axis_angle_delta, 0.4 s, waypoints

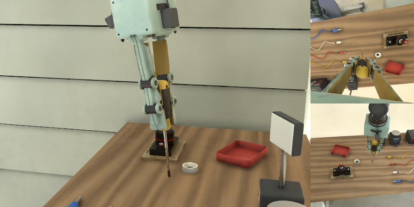R 530 -461 1007, -5 -17 -98, 96 -28 0, 28. Camera -237 -620 1234, 94 21 -25, 22 -98 0

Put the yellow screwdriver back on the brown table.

position: 1.1 3.7 -2.7; rotation: 0.95 -0.31 0.02 3.4; gripper: 2.5
